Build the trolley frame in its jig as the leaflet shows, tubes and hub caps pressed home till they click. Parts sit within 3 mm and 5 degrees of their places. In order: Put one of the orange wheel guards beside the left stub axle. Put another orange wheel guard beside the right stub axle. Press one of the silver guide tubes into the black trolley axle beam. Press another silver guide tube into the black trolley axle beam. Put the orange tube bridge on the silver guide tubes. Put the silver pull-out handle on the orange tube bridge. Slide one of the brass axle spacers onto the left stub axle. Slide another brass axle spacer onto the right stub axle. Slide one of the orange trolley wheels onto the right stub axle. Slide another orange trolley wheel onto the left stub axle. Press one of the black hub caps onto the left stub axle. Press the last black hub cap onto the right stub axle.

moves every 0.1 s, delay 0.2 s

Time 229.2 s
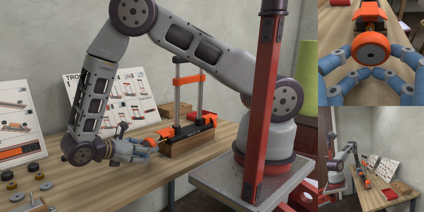C516 R493594441571534562566499425051t519466647i518534647m482508641r482492641e488487406

R503499502500500501500t500517496i499475494m500504501r500496501
R508499507500499502500i499475494m500503501r500497501
R511499509500499502500i499474493m500501500r500499500
R510499509t500520495i499470491m500497499r500503499
R509500508t499521494i499469490m500495498r500505498
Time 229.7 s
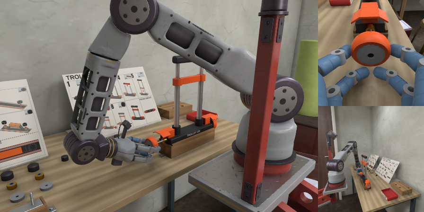C516 R495593442570535562566500425051t519466647i518534647m482511642r482489642e488485407

R510500509i499469490
R512500510i499469491
R512500511t500520495i499471492m500501500r500499500
R509500508t501519495i499472492
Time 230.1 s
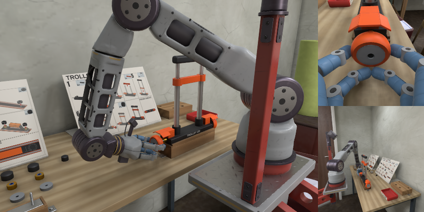C516 R499593446570536562566501425051t518467647i518534647m482507640r482493640e489483409

R504500504i499473493m500502501r500498501
R501500501t500518496i499473493
Rt500520495i499471492m500500501r500500501
Ri499471492m500499500r500501500
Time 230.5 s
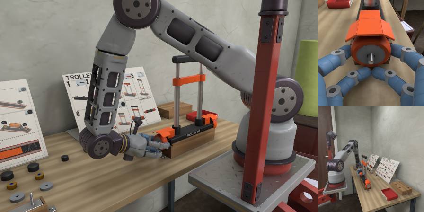C516 R502593449570536562567501425051t519467647i518534647m482509641r482492641e490482412

Ri499471492
Rt500519496i499472493m500500499r500500499
Rt500510498i499486497m500501500r500499500
Rt499500500i500499500m500501500r500499500
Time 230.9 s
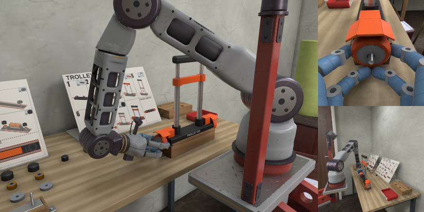C516 R502593449570536562567501425051t519467647i518534647m482508641r482492641e490482412

Rt500499500i500501500
Rm500501501r500499501
Rt500499500i500501500m500502501r500498501
Rt500499500
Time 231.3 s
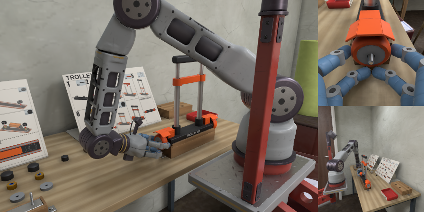C516 R502593449570536562566501425055t518465647i518536647m482509641r482491641e490482412

Rt500495500i500504500m500506501r500494501
Rt500493499i500508499m500517503r500483503
Rt500491499i500510499m500525504r500475504
Rt500492500i500508500m500526504r500474504
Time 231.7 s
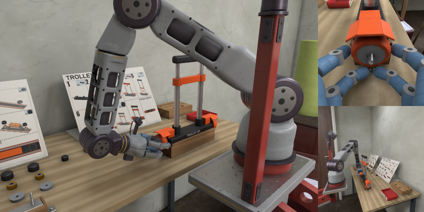C516 R502593449570536562566501425060t518462647i518538647m482513642r482488642e490482412

Rt500496500i500504500m500519502r500481502
Rt500499500i500501500
Rt500502500i500498500m500505500r500495500
Rt500503500i500497500
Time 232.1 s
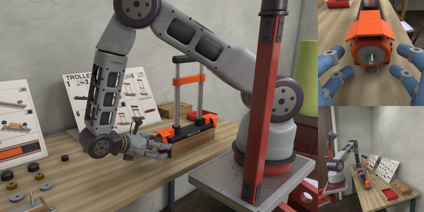C516 R502593449570536562566501425077t518453647i518547647m482540647r482461647e490482412

Rt500503500i500497500
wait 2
R493500494t500503500i500497500m500496500r500504500
R487500488500500501500t500506500i500494500m500493500r500507500
R485499487499500503500t500509500i500491500m500490500r500510500
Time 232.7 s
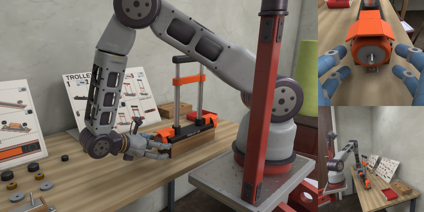C516 R502593449570536562567501425071t518457647i518544647m482543647r482458647e490482412

R487499490497501505500t500511500i500489500m500489500r500511500
R490498494493503511500t500510500i500489500m500495500r500505500
R492497498491504517500t500505500i500495500m500495500r500505500
R488494501489504521500t500501500i500499500m500499500r500501500
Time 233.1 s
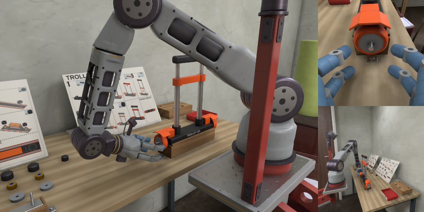C516 R497593444568540561566502425054t518465647i518536647m482534647r482467647e490482409

R482493501488504523500t500507498i500490497m500487497r500513497
R475491502487504524500t500501500i500498500m500499500r500501500
R468490504487504524500t500504499i500494499m500494499r500506499
R461488505488503524500t500498501i500503501m500504501r500496501
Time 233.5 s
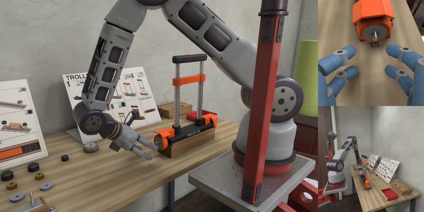C516 R491592443557566549560508421042t518472646i518529646m482528646r482472646e501468414

R456488505488502524500
R451488504488502524500
R448488504487502524500t500499500
R446489503487502524500
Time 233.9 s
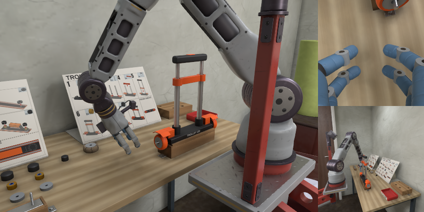C516 R475588444531589532553512416038t518473646i518527646m482527646r482474646e512457421

R445491503486503524500
R445495501485505523500
R445498502485506522500
R447501502486507519500
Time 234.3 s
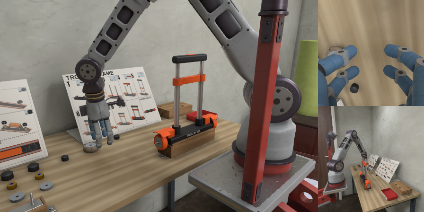C516 R451584445499599513546512412040t518472646i518528646m482528646r482472646e516454427

R453504502487507516500
R466506502490505512500
R479507501493503508500
R488511499
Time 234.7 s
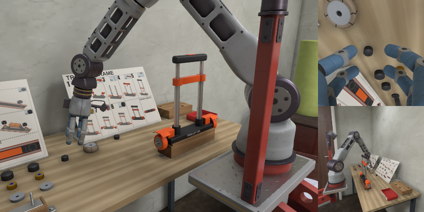C516 R428584445473596494534504406040t518472646i518528646m482528646r482472646e512459433

R493514498
R496510498500500501500
hold
hold
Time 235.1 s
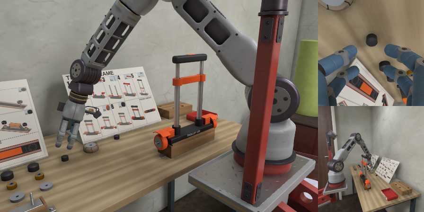C516 R421588445466593489531501405040t518472646i518528646m482528646r482472646e508463435

hold
R498507498
R495514496499499499500t500501500i500499500m500499500r500501500
R493519496t500505500i500496500m500496500r500504500
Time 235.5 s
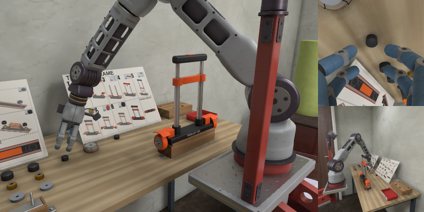C516 R421589444465593489531501405040t518472646i518528646m482528646r482472646e507463435

R493519497
R493518498t500504500i500496500m500496500r500504500
R494516498t500502499i500496499m500496499r500504499
R496510499t500505498i500492498m500492498r500508498
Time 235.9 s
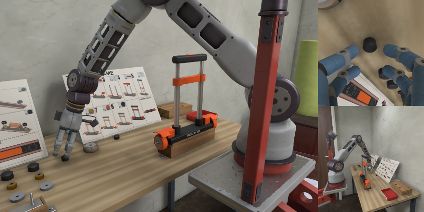C516 R418596443466593488532500405033t518476646i518525646m482525646r482475646e502468435

Rt500499500i500501500m500501500r500499500
R500501500t500502500i500497500m500497500r500503500
Rt500504500i500495499m500495499r500505499
hold
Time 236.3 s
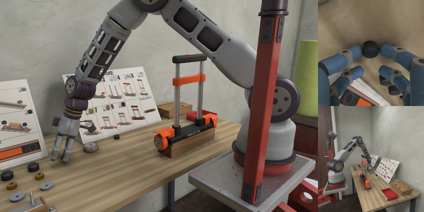C516 R417600442466593488532500405025t518480645i518520645m482520645r482481645e499472435

R500500500t500504499i500495499m500495499r500505499
R500494499t500505499i500495499m500496499r500504499
R500487499
R500482500t500503500i500497500m500500501r500500501
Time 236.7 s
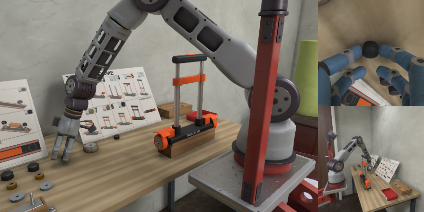C516 R417600443466593489532500405021t518481646i518518645m482516644r482485644e500471435

R500483501t500501500i500498500m500502501r500498501
R500489500
R500496500t500503499i500496499m500500501r500500501
R500500500
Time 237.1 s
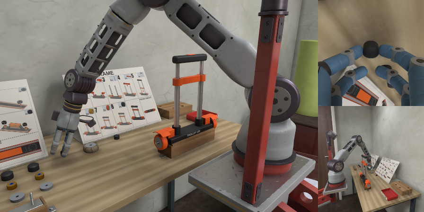C516 R417594442466593488532500405021t518482646i518518646m482514645r482486645e502468435

Rm500499500r500501500
R500499500t500504499i500494499m500497499r500503499
R500495500t500508498i500488497m500492497r500508497
R501491500501500499500t500511496i500484494m500489495r500511495
R507492499502499495500
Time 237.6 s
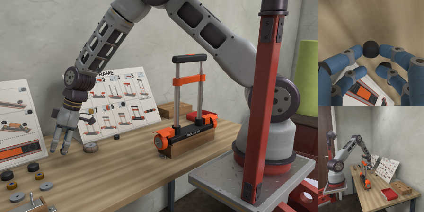C516 R417592442466593488532500405020t518482646i518518646m482514645r482486645e503467434

R516496497504498491500t500512496i500483494m500493498r500507498
R530499494508497486500m500495499
R543499492511495481500
R549498493513495477500t500513495i500482493m500494497r500506497
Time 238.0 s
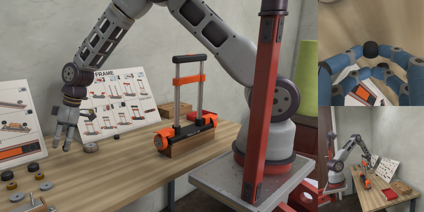C516 R420590442473596491533500406018t518483646i518517646m482507642r482494642e505465433

R549497494514495476500t500515494i500478491m500490495r500510495
R546498494514494476500t500518492i500475488m500487493r500513493
R544498494514494475500t500520491i500471486m500484491r500516491
R541499494514495475500t500522489i500469483m500482489r500518489
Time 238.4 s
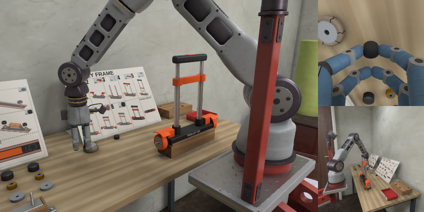C516 R440589440502600508541506409018t518483646i518517646m482506643r482494643e507462426

R539500494514495475500t500524488i500466481m500479487r500521487
R538501495514494475500
R538503495514494475500
R538506496513495476500
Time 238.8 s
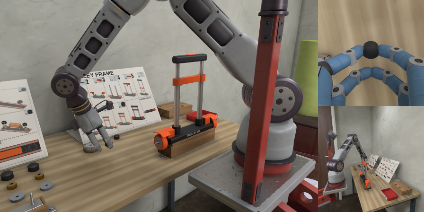C516 R458588439533590529551509414017t518484646i518517646m482505642r482495642e504465419

R539508497513495476500
R539510497513495476500t500521490i500469484m500483490r500517490
R537512497513495477500t500518492i500474487m500487493r500513493
R531512499511496481500t500512496i500482493m500495498r500505498
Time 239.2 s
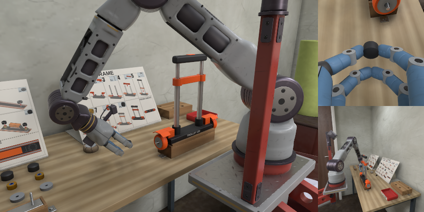C516 R475589438557566549560506421017t518484646i518517646m482505642r482495642e497473411

R524510501508497486500t500511496i500484494m500497499r500503499
R517506504505498491500
R512502506m500496498
R506500504
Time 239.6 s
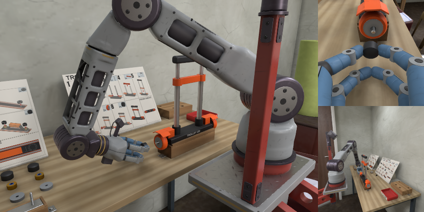C516 R489593438568540561566501425018t518483646i518517646m482506642r482494643e489484405

hold
hold
R506500504
R511500509500499500500
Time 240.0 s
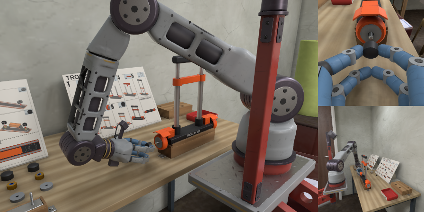C516 R492593440569536563567500426018t518483646i518517646m482507643r482494643e488485405

R512500510
R509500508
R508500507
R507500506
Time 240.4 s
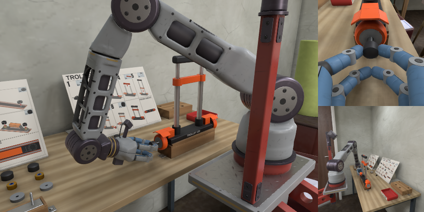C516 R496593443569536563568500426018t518483646i518517646m482507643r482494643e489484407

R507500506
R506500506
R507500506
R508500506t500514494i500480492m500492496r500508496
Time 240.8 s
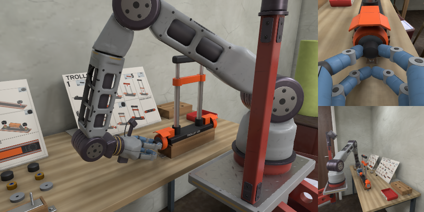C516 R499593445569536563568500426018t518483646i518517646m482507643r482494643e490483409

Rt500517493i500477490m500489494r500511494
Rt501519492i500475489m500486493r500514493
R503501502t501522491i500472487m500483491r500517491
R500501500t501524489i500469485m500480489r500519489
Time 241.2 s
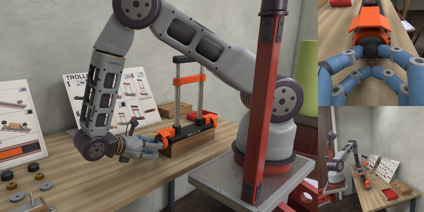C516 R499593446568536564568501427017t518483646i518516645m482506642r482495642e490483409

R500500499t500525488i500467483m500479488r500521488
Rt500524488
hold
hold
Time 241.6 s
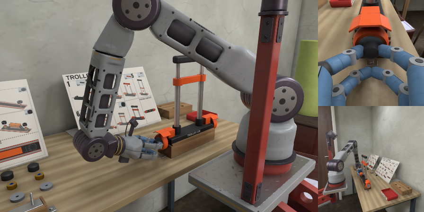C516 R499593446569536563568501426017t518484646i518517645m482505642r482495642e490483409

R500500500t500513495i500482493m500489495r500511495
R499500500t499500500i500499500m500499500r500501500
Rt500499500i500501500m500501500r500499500
hold
Rt500500499i500500499m500500499r500500499
Rt500499499m500500499r500499499
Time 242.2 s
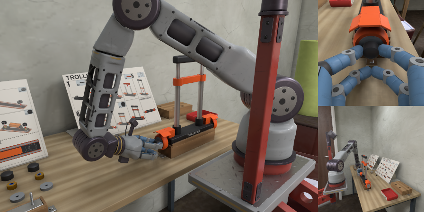C516 R499593446569536563568500426020t518482646i518518646m482507643r482494643e490483409

Rt500495500i500504500m500505500r500495500
Rt500490501i500510501m500514503r500485503
Ri500512501m500517504r500483504
Rt500495500i500507500m500515503r500485503
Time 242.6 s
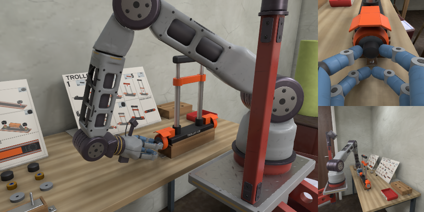C516 R499593446569536563568500426024t518480646i518520646m482508642r482492642e490483409

Ri500502500m500509502r500491502
Ri500499500m500505501r500495501
R499500499
R494500494
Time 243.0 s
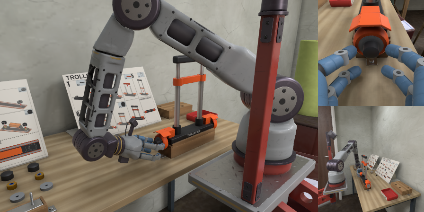C516 R499593446569536563568500426041t518472646i518529646m482525646r482475646e490483409

R489500490m500501500r500499500
R489500491501502504500
R493499496501505510500
R494498500502507516500
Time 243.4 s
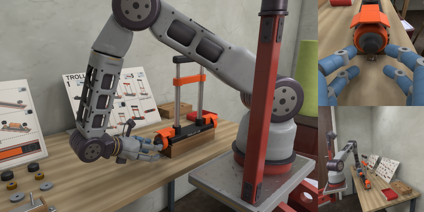C516 R496593443569536563568500426040t518472646i518528646m482527646r482473647e489484407

R493497502503509522500
R492496503504510525500
R491495504504510527500
R489496505504509528500
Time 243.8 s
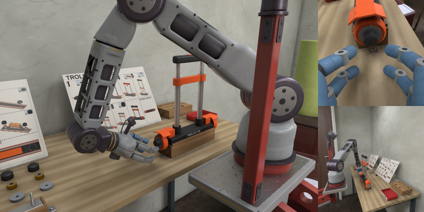C516 R493593443565549558559517421040t518472646i518528646m482528646r482472647e493478409

R489495506504508528500
R489495507504507527500
R489494508503507528500
R488494509502507528500
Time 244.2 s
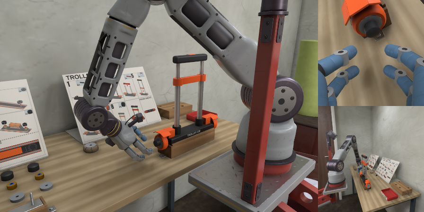C516 R488592444549569554536541416040t518472646i518528646m482528646r482472647e503466413

R489494510502507528500
R488495512502508528500
R488495514501508528500
R487495517499508528500
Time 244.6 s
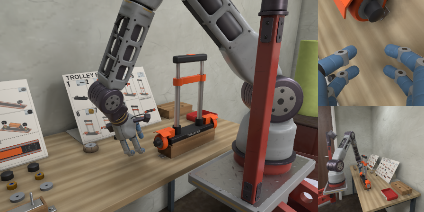C516 R483590448523582553507552415040t518472646i518528646m482528646r482472647e513456416

R487495518498509527500
R488496520498510525500
R488496522497510523500
R488496524496511522500
